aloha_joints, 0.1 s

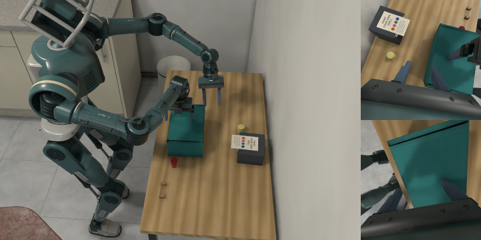R joints 74 11 -86 80 77 -89 -20, 464 4 113, -4 0 -100, 100 -2 -4, 100. L joints 84 23 -94 60 112 -60 -58, 609 65 160, 9 -49 -86, -100 -6 -7, 50. Torso joints 421. Base. Camera 605 -1126 1346, -8 67 -74, 100 9 -3
[1.469, 0.400, -1.649, 1.043, 1.948, -1.051, -1.017, 0.46, 1.299, 0.194, -1.502, 1.402, 1.344, -1.554, -0.352, 0.91, 0.421, 0.000, 0.000, 0.000]

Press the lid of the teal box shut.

[1.468, 0.398, -1.648, 1.038, 1.949, -1.052, -1.020, 0.46, 1.284, 0.188, -1.507, 1.380, 1.347, -1.547, -0.366, 0.91, 0.421, 0.000, 0.000, 0.000]
